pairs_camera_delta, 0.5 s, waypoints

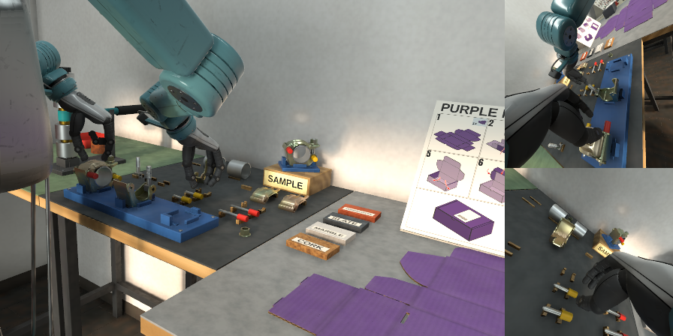R -118 30 979, -4 96 28, 76 -16 64, 24, tips 14 27 124, 21 67 125, 4 67 125. L -343 -29 921, -5 96 26, -98 0 -20, 14, tips 16 -26 124, 16 -67 125, 6 -43 74. Base. Camera 335, 6 -97 -25

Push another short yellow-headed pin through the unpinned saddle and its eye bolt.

R: position x=-2 y=+2 z=+2 rotation rx=+0.1 ry=+0.1 rz=-0.1 grip=+1 thumb thumb_x=+0 thumb_y=+0 thumb_z=+0 index index_x=+0 index_y=+0 index_z=+0 middle middle_x=+0 middle_y=+0 middle_z=+0 | L: position x=-2 y=+1 z=+1 rotation rx=+0.0 ry=+0.0 rz=+0.1 grip=-1 thumb thumb_x=+0 thumb_y=+1 thumb_z=+0 index index_x=+0 index_y=+0 index_z=+0 middle middle_x=+0 middle_y=+1 middle_z=-1 | base forward=+0 left=+0 turn_left=+0.0
